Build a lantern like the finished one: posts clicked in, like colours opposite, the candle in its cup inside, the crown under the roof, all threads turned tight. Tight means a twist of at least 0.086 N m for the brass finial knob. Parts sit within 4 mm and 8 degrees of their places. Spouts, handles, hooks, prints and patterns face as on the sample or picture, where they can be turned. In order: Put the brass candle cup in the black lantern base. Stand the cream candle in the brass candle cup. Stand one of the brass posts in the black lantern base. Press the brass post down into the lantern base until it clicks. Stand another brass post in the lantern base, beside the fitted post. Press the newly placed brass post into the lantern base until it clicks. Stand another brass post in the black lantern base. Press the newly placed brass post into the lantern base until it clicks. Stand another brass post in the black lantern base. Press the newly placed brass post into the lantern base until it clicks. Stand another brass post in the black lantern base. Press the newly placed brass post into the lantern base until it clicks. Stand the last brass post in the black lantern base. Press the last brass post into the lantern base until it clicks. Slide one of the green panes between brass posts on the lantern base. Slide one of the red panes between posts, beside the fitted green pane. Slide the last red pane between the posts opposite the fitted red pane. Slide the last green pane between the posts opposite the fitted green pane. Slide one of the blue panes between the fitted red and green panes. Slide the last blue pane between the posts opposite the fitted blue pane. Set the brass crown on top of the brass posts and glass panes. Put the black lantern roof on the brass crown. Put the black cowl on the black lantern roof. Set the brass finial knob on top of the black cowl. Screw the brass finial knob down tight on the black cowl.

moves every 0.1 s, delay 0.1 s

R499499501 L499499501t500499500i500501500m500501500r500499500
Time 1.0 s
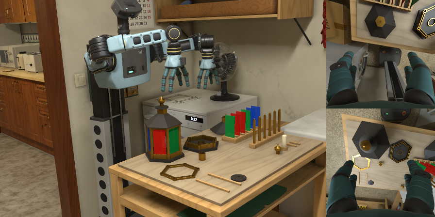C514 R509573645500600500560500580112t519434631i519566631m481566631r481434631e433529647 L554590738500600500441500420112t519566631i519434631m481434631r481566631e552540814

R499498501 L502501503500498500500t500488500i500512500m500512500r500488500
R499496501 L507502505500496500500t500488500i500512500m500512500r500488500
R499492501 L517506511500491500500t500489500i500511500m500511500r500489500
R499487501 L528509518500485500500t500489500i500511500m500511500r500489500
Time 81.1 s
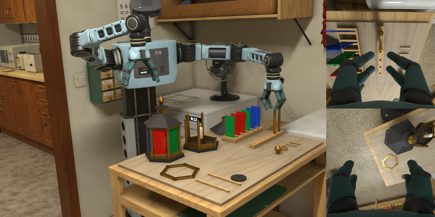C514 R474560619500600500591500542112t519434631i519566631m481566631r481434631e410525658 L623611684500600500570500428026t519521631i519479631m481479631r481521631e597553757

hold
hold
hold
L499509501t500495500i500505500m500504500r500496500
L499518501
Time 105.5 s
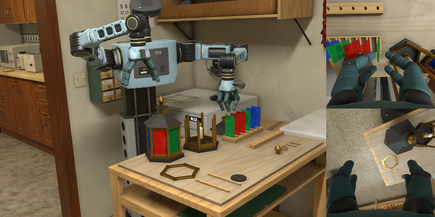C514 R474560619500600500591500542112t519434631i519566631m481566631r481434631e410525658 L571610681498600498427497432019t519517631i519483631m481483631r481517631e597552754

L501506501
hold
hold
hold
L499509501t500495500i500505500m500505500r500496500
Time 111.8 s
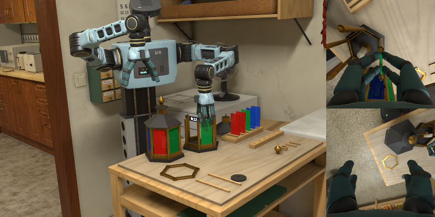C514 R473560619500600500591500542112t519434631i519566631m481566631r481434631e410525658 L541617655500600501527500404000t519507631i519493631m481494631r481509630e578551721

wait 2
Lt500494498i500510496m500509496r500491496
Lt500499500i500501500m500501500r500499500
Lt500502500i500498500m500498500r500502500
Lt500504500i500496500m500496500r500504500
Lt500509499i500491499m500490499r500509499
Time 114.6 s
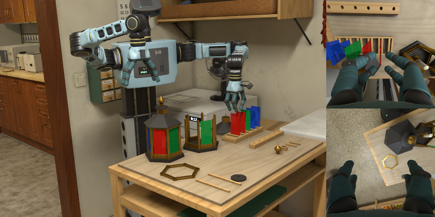C514 R474560619500600500591500542112t519434631i519566631m481566631r481434631e410524657 L580612689498600498428497430018t519517631i519483631m481482631r481517631e598549764

hold
hold
L499508501t500496500i500504500m500505500r500496500
L498517501
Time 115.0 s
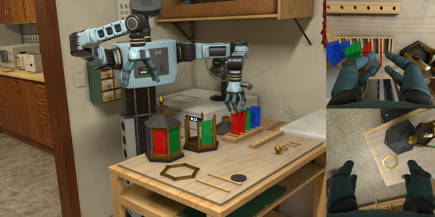C514 R474560619500600500591500542112t519434631i519566631m481566631r481434631e410524657 L580612689498600498428498431018t519517631i519483631m481482631r481517631e598550764

L498521501t500495500i500504500m500505500
L498518501t500495500i500504500m500505500r500496500
L499512501499499500500t500495500i500504500m500505500r500496500
L499507501t500495500i500504500m500505500
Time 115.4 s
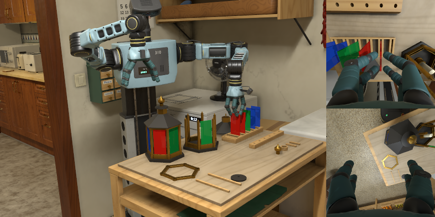C514 R474560619500600500591500542112t519434631i519566631m481566631r481434631e410524657 L579619689498600499428498430007t519511631i519488631m481489631r481512631e598552764

Lt500495500i500504500m500505500r500496500
Lt500501500i500504500m500501500r500496500
Lt500501500i500499500
Lt500498499i500501499m500503499r500499500
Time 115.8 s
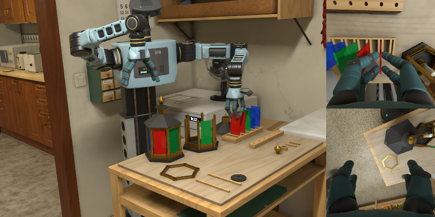C514 R474560619500600500591500542112t519434631i519566631m481566631r481434631e410524657 L579620689498600498429497430002t519509631i519491631m481491632r481509631e598552764

Lt500492497i500508496m500510496r500493497
L499499501t500488495i500516493m500517492r500486493
L499492501t500486494i500519491m500521489r500482490
L499481501
L499462501
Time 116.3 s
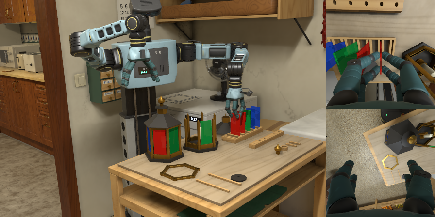C514 R474560619500600500591500542112t519434631i519566631m481566631r481434631e410524657 L579619689498600498429497430000t519507631i519492630m481493631r481507630e598551764

L498444500
L492430497e499480495
L484424493e497477485
L471427485e493473470
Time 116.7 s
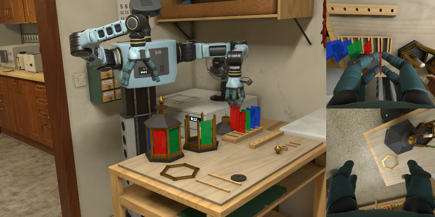C514 R474560619500600500591500542112t519434631i519566631m481566631r481434631e410524657 L579604689498600497429497430000t519507631i519492631m481493631r481507630e598548765

L459434478501499499500
L447446471
L438456468501498499500
L433464465501498500500
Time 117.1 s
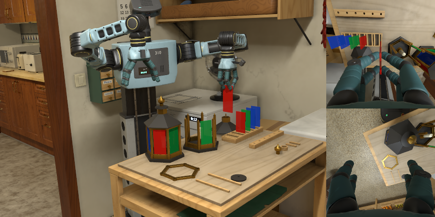C514 R474560619500600500591500542112t519434631i519566631m481566631r481434631e410525658 L565580680499600498429498429000t519507631i519492631m481493631r481507630e594537748

L431468464501498500500
L430471463500498500500
L430477464500498500500
L433493466500498500500e451487452
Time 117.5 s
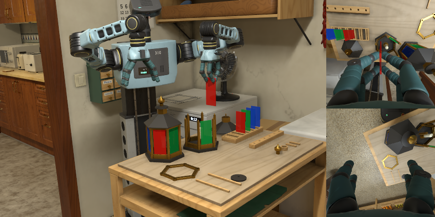C514 R474560619500600500591500542112t519434631i519566631m481566631r481434631e410525658 L546570669500600500431500428000t519507631i519492631m481493631r481507630e585532733

L440513469
L456536477499499500500
L473554485499499500500
L488566493
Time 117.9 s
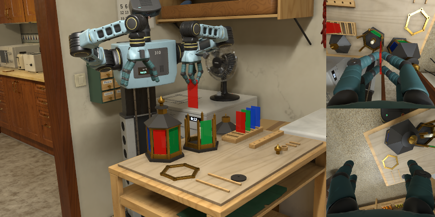C514 R473560619500600500591500542112t519434631i519566631m481566631r481434631e410525658 L526572657500600501432501426000t519507631i519492631m481493631r481507630e571530718

L497571499
L501571502
L501567502
L501554502
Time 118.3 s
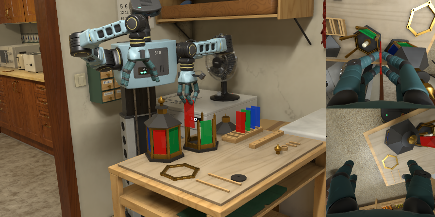C514 R474560619500600500591500542112t519434631i519566631m481566631r481434631e410525658 L523597655501600501433501426000t519507631i519492631m481493631r481507630e570542714

L500538502
L500521502
hold
hold
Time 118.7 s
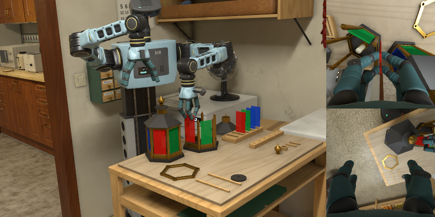C514 R473560619500600500591500542112t519434631i519566631m481566631r481434631e410525658 L522609655500600500433500426000t519507631i519492631m481493631r481507630e571546714

L501500501
hold
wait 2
L500499502
L502499504
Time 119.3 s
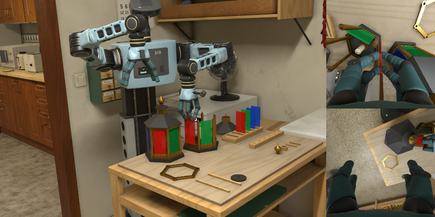C514 R473560619500600500591500542112t519434631i519566631m481566631r481434631e410525658 L523610655500600500433500426000t519507631i519492631m481493631r481507630e571546714

L503499505500501499500
L505500506500502499500
L505500507
L505500507500502499500
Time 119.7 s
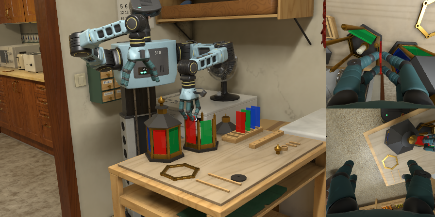C514 R473560619500600500591500542112t519434631i519566631m481566631r481434631e410525658 L524610656501600500432501427000t519507631i519492631m481493631r481507630e572546715

L505500506i500519490r500484491
L503501505
L502502503
L501504502
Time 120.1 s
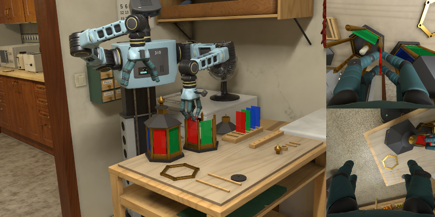C514 R473560619500600500591500542112t519434631i519566631m481566631r481434631e410525658 L525611658502600500431501428000t519507631i519492631m481493631r481508630e573546716

L500505501
L500506501
L500507502
L500507502
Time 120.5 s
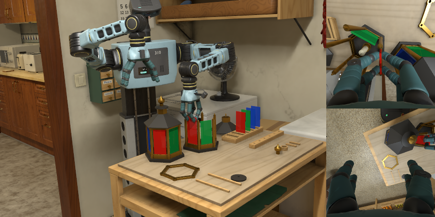C514 R473560619500600500591500542112t519434631i519566631m481566631r481434631e410525658 L525613658502600500431501428000t519507631i519492631m481493631r481508630e573547716

L500507502
L500507501
L500506501
L500506501
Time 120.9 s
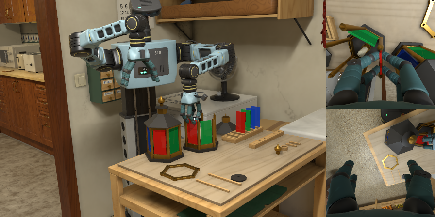C514 R473560619500600500591500542112t519434631i519566631m481566631r481434631e410525658 L525615658502600500431501428000t519507631i519492631m481493631r481508630e573548716

L500504501
hold
hold
L500500502
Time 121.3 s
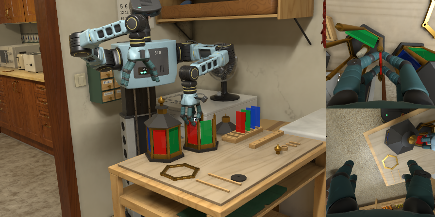C514 R473560619500600500591500542112t519434631i519566631m481566631r481434631e410525658 L525617658502600500431501428000t519507631i519492631m481493631r481508630e573549716

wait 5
L501500501
hold
hold
hold
Lt500491495i500513493m500514493r500489495
Lt500497499i500504499m500504499r500497499
Lt500501500i500499500m500499500r500501500
L500499502t500503500i500497500m500496500r500503500
Lt500506500i500495500m500494500r500505500
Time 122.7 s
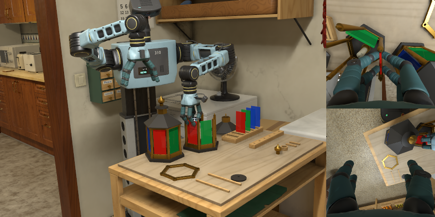C514 R473560619500600500591500542112t519434631i519566631m481566631r481434631e410525658 L525617658502600500431501428002t519509631i519490631m481491631r481510631e573549716

Lt500510500i500490500m500490499r500510500
Lt500508500i500493500m500493500r500507501
Lt500504500i500496500r500503500
hold
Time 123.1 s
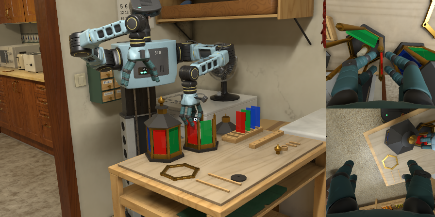C514 R473560619500600500591500542112t519434631i519566631m481566631r481434631e410525658 L525617658502600500431501428018t519517631i519483631m481483631r481517631e573549716

hold
L500497501
L501490501
L503481503
L513467509
